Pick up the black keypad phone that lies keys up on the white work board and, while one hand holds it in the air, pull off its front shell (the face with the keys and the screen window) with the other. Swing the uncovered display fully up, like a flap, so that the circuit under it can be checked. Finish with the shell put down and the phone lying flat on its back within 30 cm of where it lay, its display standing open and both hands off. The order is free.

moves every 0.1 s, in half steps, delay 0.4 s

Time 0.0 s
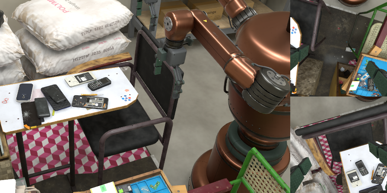C540 R520711640500600500540500408138e588660697 L538706518500600500540500409138e598652452

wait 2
Re497506500
hold
Re493518503
hold
R501498498e492520501
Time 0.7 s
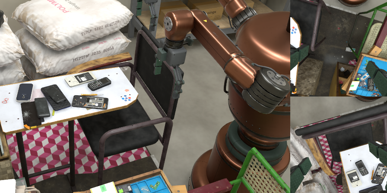C540 R520711640500600500540500408138e588660697 L538706518500600500540500408138e598652452

Re492520501
Re490528503
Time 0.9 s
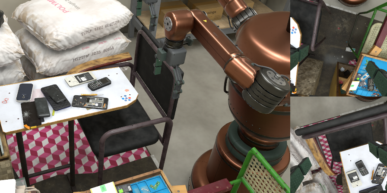C540 R520711640500600500540500408138e587661697 L537706518500600500540500408138e598652452

L503498500
Re490524500
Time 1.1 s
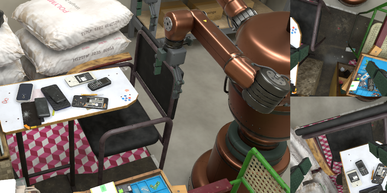C540 R520711640500600500540500408138e587662697 L537706518500600500540500408138e598652452

Re489530502
Re486534500
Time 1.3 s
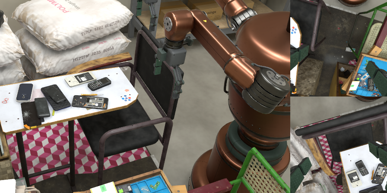C540 R520711640500600500540500408138e586665698 L537706518500600500540500408138e598652452

R498500496499500502460e487536501 L498500503500500500460
R486504485489496509460e492550504 L490502518500504503460
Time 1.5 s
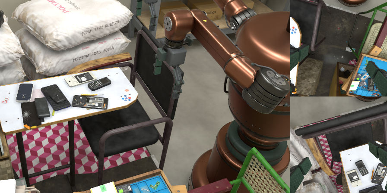C540 R520711640500600500540500408138e585666698 L538706518500600500540500408138e598652452

R469506468476494517460 L476506537501510508460
R450512453467492523460 L465510561501516516460
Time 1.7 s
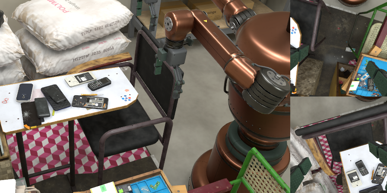C540 R520711640500600500540500408138e585668698 L538706518500600500540500408138e598652452

R438518442464492526460 L453514577501522520460
R424526430465492529460 L449518586502528526460
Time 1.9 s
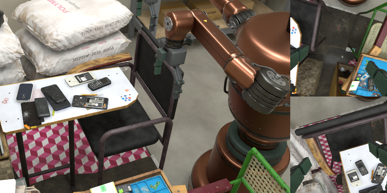C540 R520711639498600499541500409133e583673698 L537706518500600500540500408134e597652453

R417532423468492529460 L446520591502532528460
R414538420474492523460 L446522591503534531460e474520540
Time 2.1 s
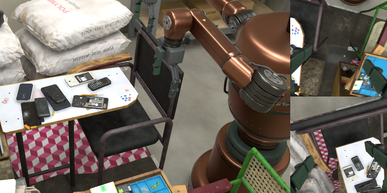C540 R516712636492599489543493410117e583679699 L534707523496600501536502407118e595653455

R417540420484492516464 L449520586503534531466e479520534
R426540431493494510500e453466470 L456518574504530529500e483516527
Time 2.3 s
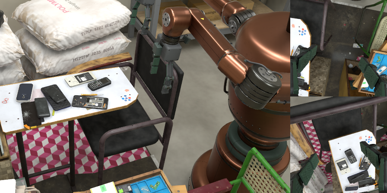C540 R509714630484596478546488412098e583683699 L530708531489599501528504404099e592654460

R435538442500496507500e440510463 L464516562503526527500e492514511
R441538449502496504500e431560456 L468516556503524524500e490520515
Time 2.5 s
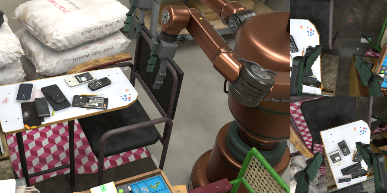C540 R502717623478593470549484415080e581684698 L525710539481598503517507402081e589656464

R440548446508494499500e411588432 L466516559503526524500
R435554440515494493500 L464520562503528527500
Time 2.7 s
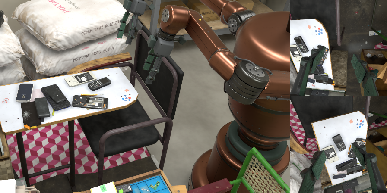C540 R495721616477592467552483416062e577679695 L521712546473596506507508401063e588657467

R434566434520492489500 L460522565504530529500
R434572434522492489500e405546392 L460524567503534531500
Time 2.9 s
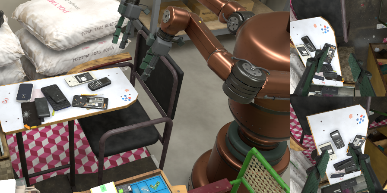C540 R489725612476592468553484417053e571684691 L518714551466594509499509400056e587659469

R439582440524492487500e418538391 L459524566503534531500
R446586452525492488500 L460526565503534531500
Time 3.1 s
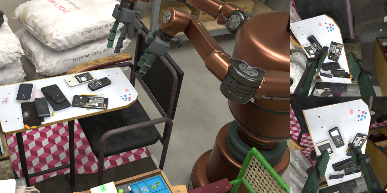C540 R484729607479593470554486417053e562692684 L514715557461591513490509401056e585661471

R459584464525492488500 L460526560504534532500
R471578475522492489500 L461528556504534532500
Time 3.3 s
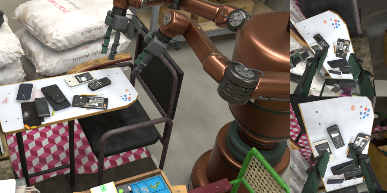C540 R477736601484596476556489418053e553697674 L511717563454587517479509403056e584664473

R483564486522492489500 L465528546503530527500
R492550494524492487500 L470526533502524521500e497538500
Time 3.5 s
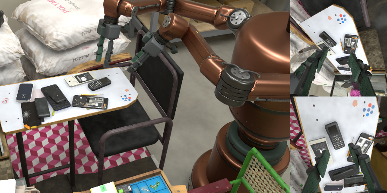C540 R472744596489598483558492419053e546700664 L507720569448583523468507405056e583668474

R498530499 L482516519501514516500e500522497
R502514501510498497500
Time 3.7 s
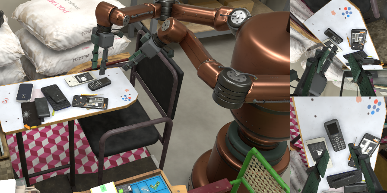C540 R469751593494599489560495420053e542702656 L503722574444577529458504409056e582673475

R502502501503500500500 L499502502502502504500
hold
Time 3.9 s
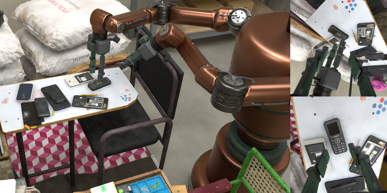C540 R468756593498600496562498421053e539704650 L500725578441573534451501413056e581676476

hold
hold
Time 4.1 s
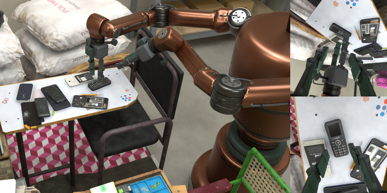C540 R468758593500600500563500422053e538704648 L499726579440571536448500414056e581677476

L501498498
L501496498
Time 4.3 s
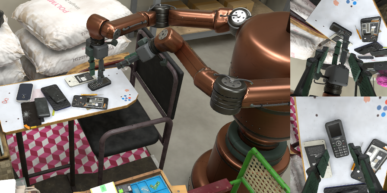C540 R468758593500600500563500422053e538704647 L499726579439571537448500415056e581678475

hold
L501496498
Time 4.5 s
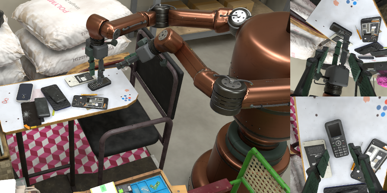C540 R468758593500600500563500422053e538704647 L499726579439571537448500415056e581678475

hold
hold
hold
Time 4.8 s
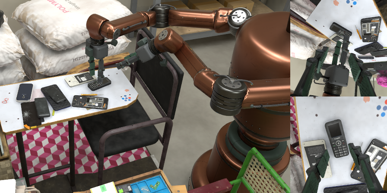C540 R468758593500600500563500422053e538704647 L499726579439570537448500415056e582678475

R495514494 L498502503
R491526489 L492504504
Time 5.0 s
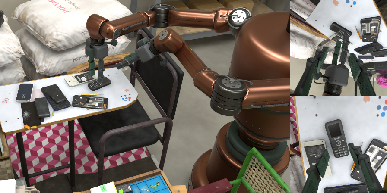C540 R468758593500600500563500422053e538704647 L499726579439570537448500415056e582678475

R490538486 L488506506
R494538491 L487508505
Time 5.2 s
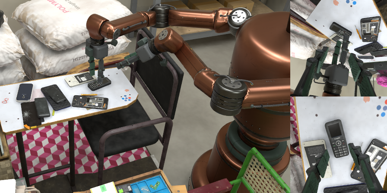C540 R468758593500600500563500422053e538704647 L499726578439570537448500415056e582678475

R498534496 L490506508
R500528500 L490506508
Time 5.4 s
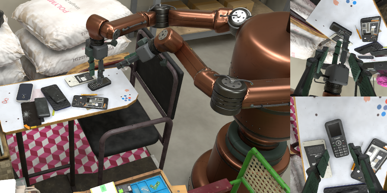C540 R467760592500600500563500422053e538705646 L499726579439570537448500415056e581678476

R501520498 L490506508
R501516498 L488506506
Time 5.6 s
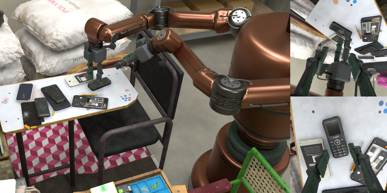C540 R467763591501600500563500422053e537706645 L497727579440571537448500415056e581678477

L488506506
R502504501500500500460 L488506506
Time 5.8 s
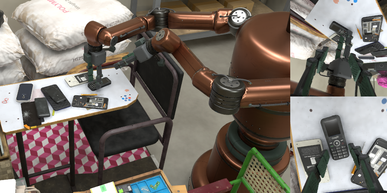C540 R466766591500600500563500422053e538708644 L496727580440571537448500415056e581679478

R502500501500500500460 L490506508
R502498501500500500460 L489504505
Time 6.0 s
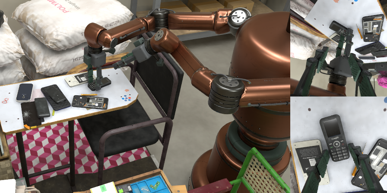C540 R466768591500600500563500422053e538709644 L495728581440571537448500415056e580679479

R501498498499500502460 L493502503
R501498498500500500490
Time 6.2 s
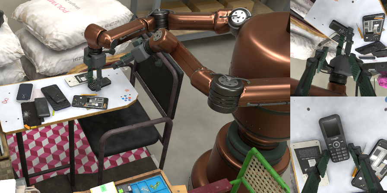C540 R466768591500600500563500422052e538709644 L494729581440571537448500415056e580680480

R501498498500500500490
R500498500500500500490
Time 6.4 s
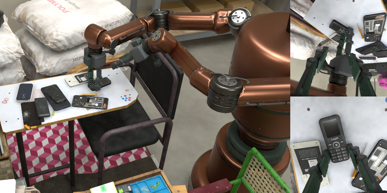C540 R466768591500600500563500422047e538709644 L493729582440571537448500415056e580680481

R500498500
hold
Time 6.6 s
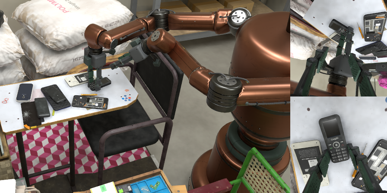C540 R467768591500600500563500422046e538709645 L493729582440571537448500415056e580680481

hold
hold
